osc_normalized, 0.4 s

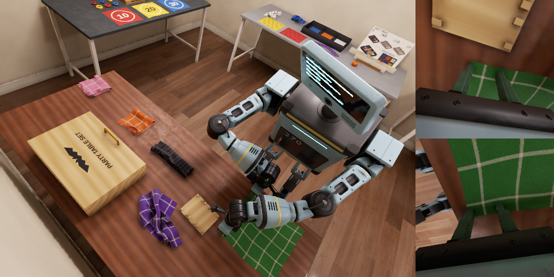R 360 -31 14, 0 -1 -100, 100 3 0, 44. L 602 -31 13, 0 0 -100, -100 -3 0, 44. Base. Camera 1012 -21 1005, -57 -31 -76, -65 74 19

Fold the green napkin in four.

[0.000, 0.001, -0.023, 0.000, 0.000, 0.000, 0.21, -0.001, 0.000, -0.019, 0.000, 0.000, 0.000, 0.19, 0.000, 0.000, 0.000]
